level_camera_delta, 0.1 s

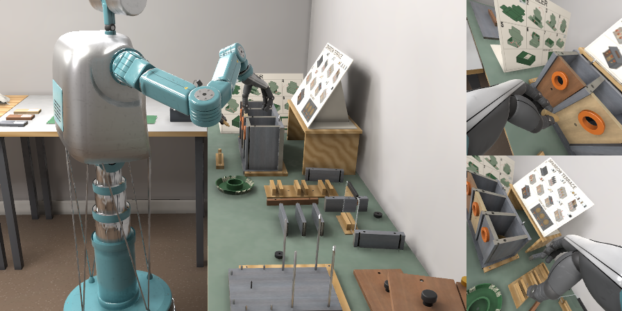R 88 484 1717, 0 100 0, 88 0 47, 60, tips 15 9 124, 24 84 126, 7 84 125. L -40 648 2098, 71 46 -53, -34 -43 -83, 5, tips 15 -36 124, 24 -57 126, 6 -55 125. Base. Camera 788, 1 36 93, 100 -2 0

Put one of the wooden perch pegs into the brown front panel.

R500500500500500500499t500500500 L502499513481479495495t502488496i498508497m500505498 B500500500
